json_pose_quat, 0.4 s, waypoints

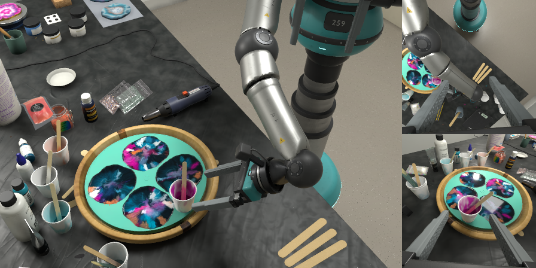R 528 -217 110, -1 -80 -60, -100 3 -1, 80. L 398 -49 429, 0 0 -100, 0 100 0, 80. Camera 1021 -92 825, -66 -18 -73, -27 96 0
{"right": {"position": [0.528, -0.217, 0.110], "rotation": [0.316, 0.621, -0.643, 0.317], "gripper": 0.080}, "left": {"position": [0.398, -0.049, 0.429], "rotation": [0.000, 0.000, 1.000, 0.001], "gripper": 0.080}}

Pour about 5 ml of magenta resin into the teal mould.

{"right": {"position": [0.527, -0.211, 0.106], "rotation": [0.317, 0.628, -0.636, 0.317]}, "left": {"position": [0.398, -0.050, 0.429]}}
